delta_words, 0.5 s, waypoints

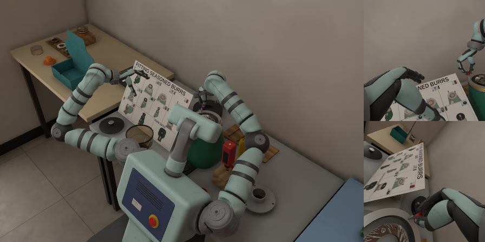R 101 941 1203, 0 100 -1, -25 1 97, 6, tips 13 28 104, 20 46 106, 5 46 106. L -170 862 1225, 62 78 -3, -51 37 -78, 81, tips 13 10 103, 18 -89 104, 3 -89 105. Base. Camera 1193, 1 66 76, 100 -1 0

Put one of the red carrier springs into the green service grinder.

R left 5 down 2 near 1 tipaway 0 close 6t500505499i499499499m500497499 L right 0t500500500 B500500500
